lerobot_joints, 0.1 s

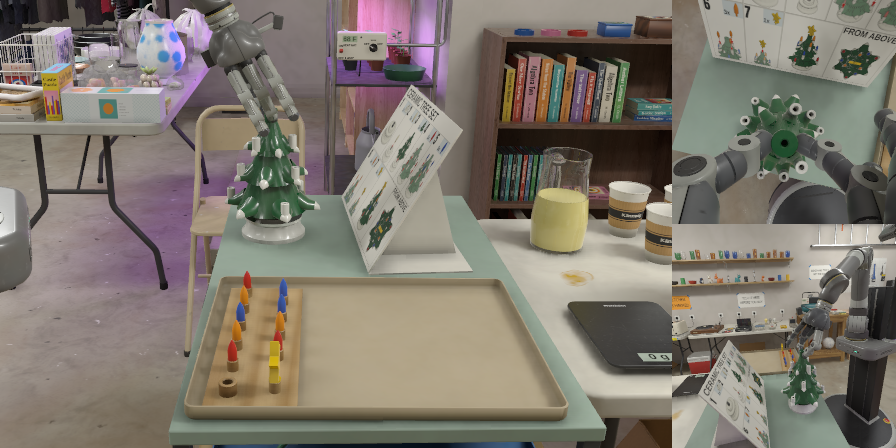R joints -35 11 -11 105 -34 54 120, 611 182 253, 42 -10 -90, -15 -99 4, 19, tips 0 -22 175, 30 95 176, 0 20 177, -30 95 176. Torso joints 673. Base. Camera 193 -1164 555, 36 86 -36, 93 -38 2
{"j1.pos": -35.4, "j2.pos": 10.6, "j3.pos": -10.8, "j4.pos": 104.6, "j5.pos": -33.7, "j6.pos": 53.9, "j7.pos": 120.3, "grip.pos": 12, "thumb_x.pos": 0.0, "thumb_y.pos": -22.1, "thumb_z.pos": 175.1, "index_x.pos": 30.3, "index_y.pos": 94.9, "index_z.pos": 176.4, "middle_x.pos": 0.0, "middle_y.pos": 19.8, "middle_z.pos": 177.4, "ring_x.pos": -30.3, "ring_y.pos": 94.9, "ring_z.pos": 176.4, "t1.pos": 673.5, "forward.pos": 0.0, "left.pos": 0.0, "turn_left.pos": 0.0}

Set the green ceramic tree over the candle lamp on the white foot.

{"j1.pos": -35.5, "j2.pos": 10.7, "j3.pos": -10.8, "j4.pos": 104.2, "j5.pos": -33.7, "j6.pos": 54.2, "j7.pos": 120.3, "grip.pos": 2, "thumb_x.pos": 0.0, "thumb_y.pos": -10.8, "thumb_z.pos": 171.0, "index_x.pos": 30.3, "index_y.pos": 94.5, "index_z.pos": 176.6, "middle_x.pos": 0.0, "middle_y.pos": 2.1, "middle_z.pos": 170.5, "ring_x.pos": -30.3, "ring_y.pos": 94.6, "ring_z.pos": 176.6, "t1.pos": 673.8, "forward.pos": -0.1, "left.pos": 0.0, "turn_left.pos": 0.0}
